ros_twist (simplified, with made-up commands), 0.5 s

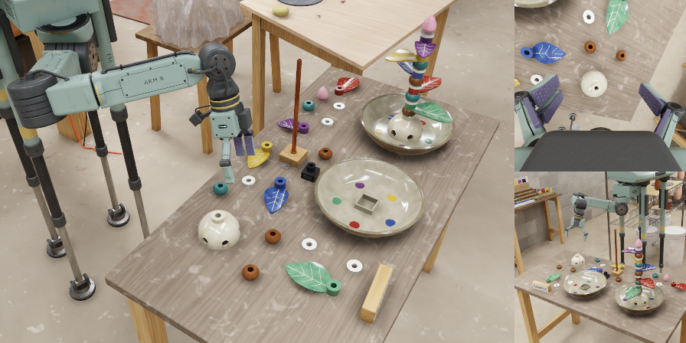R 766 131 211, 30 -2 -95, 60 -77 21, 120. Base. Camera 1486 -393 998, -58 47 -67, 62 78 0

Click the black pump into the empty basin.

twist: {linear: {x: -0.039, y: -0.018, z: -0.035}, angular: {x: 0.11, y: 0.47, z: -0.45}}
gripper: {position: 0.120}
cmd_vel: {linear: {x: 0.000, y: 0.000}, angular: {z: 0.000}}
